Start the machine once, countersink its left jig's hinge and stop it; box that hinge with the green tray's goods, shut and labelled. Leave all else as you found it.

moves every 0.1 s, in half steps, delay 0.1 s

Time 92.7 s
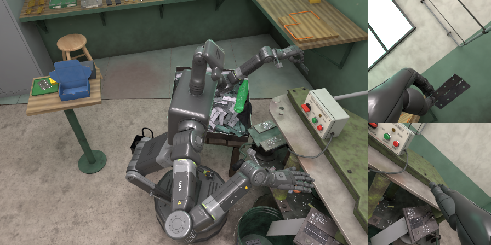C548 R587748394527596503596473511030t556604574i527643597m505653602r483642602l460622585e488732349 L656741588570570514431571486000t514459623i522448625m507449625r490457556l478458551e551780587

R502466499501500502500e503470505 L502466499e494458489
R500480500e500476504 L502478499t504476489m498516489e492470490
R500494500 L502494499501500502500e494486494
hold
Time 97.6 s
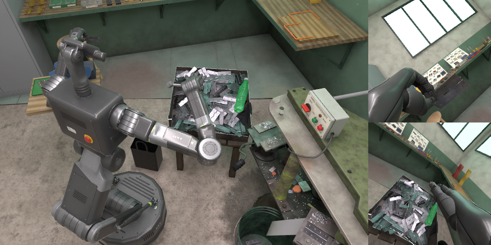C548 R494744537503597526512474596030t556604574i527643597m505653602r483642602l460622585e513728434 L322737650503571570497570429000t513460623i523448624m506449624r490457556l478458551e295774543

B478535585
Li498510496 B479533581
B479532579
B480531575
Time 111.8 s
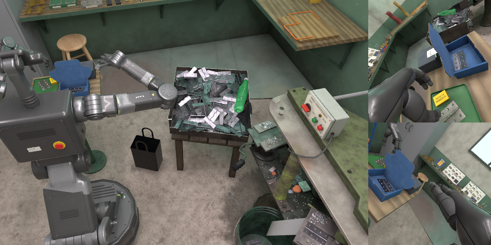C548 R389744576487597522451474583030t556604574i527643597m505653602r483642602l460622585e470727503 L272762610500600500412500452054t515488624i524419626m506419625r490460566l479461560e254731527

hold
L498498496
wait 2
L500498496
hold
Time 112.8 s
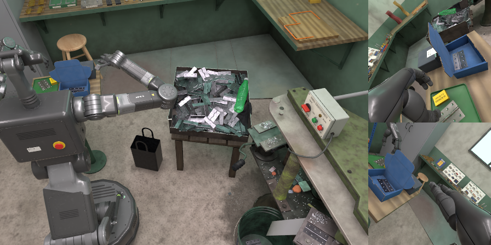C548 R390744576487597522451474583030t556604574i527643597m505653602r483642602l460622585e470728503 L272762610500600500412500452054t515488624i524419626m506419625r490460566l479461560e254733527

R497550499e500546504 L499552498e505572509
R497558499e504544503 L497560499e500580509
R499558498500500500500e506538499 L497558499e499582507
R500552496e506532499 L499552498e497580506
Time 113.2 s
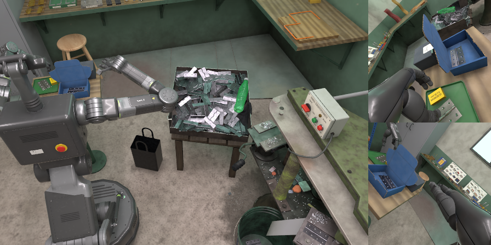C548 R389754576486597522451474583030t556604574i527643597m505653602r483642602l460622585e471736503 L272773610500600499412500452054t515488624i524419626m506419625r490460566l479461560e254748528

R500540496e505528502 L500538496e495574507
R500522496e504520503 L500520496503500501500e496556509
R498502496 L498500496e498528505
hold
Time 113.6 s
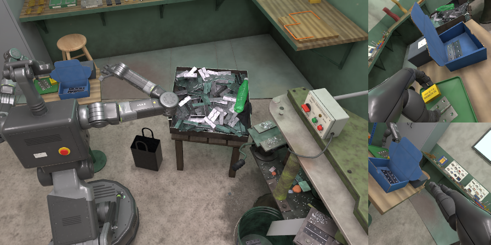C548 R390762576487597522451474583030t556604574i527643597m505653602r483642602l460622585e472740503 L272780610500600500412500452054t515488624i524419626m506419625r490460566l479461560e254759530

hold
hold
hold
R499500498 L509516516500498496500
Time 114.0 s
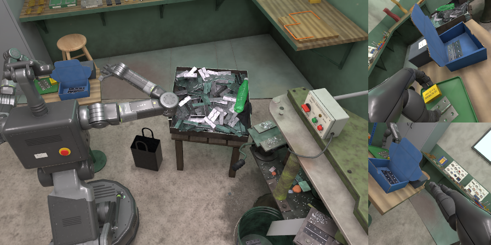C548 R389761576486597522451474583030t556604574i527643597m505653602r483642602l460622585e472740503 L272779610500600500412500452054t515488624i524419626m506419625r490460566l479461560e254759530

L520528532502498492500
L527536540504498491500
L522534536507498492500
L515534524
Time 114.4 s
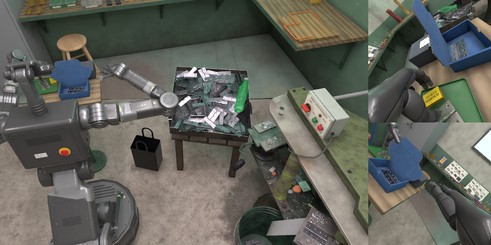C548 R390761576486597522451474583030t556604574i527643597m505653602r483642602l460622585e472740503 L276785616505600502413505451054t515488624i524419626m506419625r490460566l479461560e258757533

L507532512
L502530504
L499528498
L498520496
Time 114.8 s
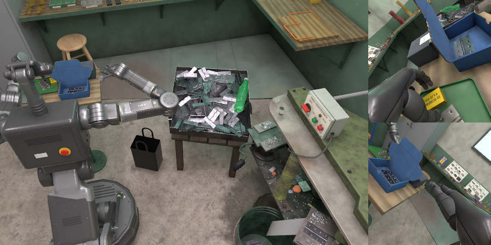C548 R389761576486597522451474583030t556604574i527643597m505653602r483642602l460622585e472740503 L278791618506600503413507451054t515488624i524419626m506419625r490460566l479461560e260757533

hold
hold
Lm501499501
hold
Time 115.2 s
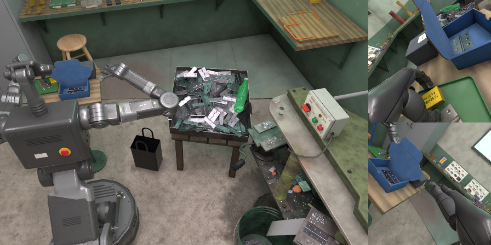C548 R390761576486597522451474583030t556604574i527643597m505653602r483642602l460622585e472740503 L278792619507600504413508451054t515488624i524419626m506419625r490460566l479461560e260758533

Lt500494501i500505500m500504501
L498504496t500494500
Li500505499m500505500
Lt500496500i500506500m500505500
Lt500496500i500505500m500505500
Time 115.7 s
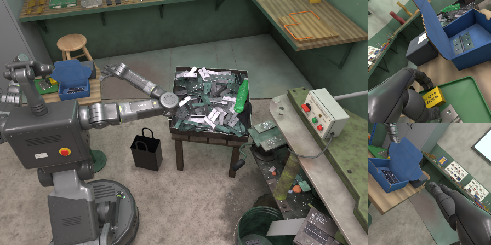C548 R390761576486597522451474583030t556604574i527643597m505653602r483642602l460622585e472740503 L278792619507600504413508451044t515482624i523424625m506421625r490460566l479461560e260758533

Li500505500m500505500
Lt500496500i500501500m500505500
Lt500496500m500505500
Lt500496500
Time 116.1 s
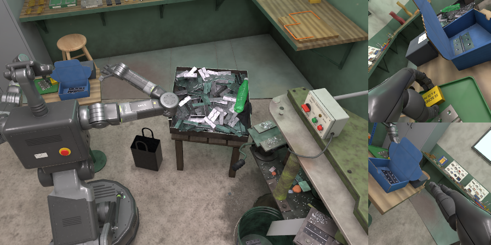C548 R390761576486597522451474583030t556604574i527643597m505653602r483642602l460622585e472740503 L278792619507600504413508451037t515478625i524428626m506424625r490460566l479461560e260758533

Lt500501500m500504500
Lt500498500i500503500m500501500
Lt501492498i500506499m500503499r500500498l500500499
Lt501486497i499508499m500505499r500500497l501500497
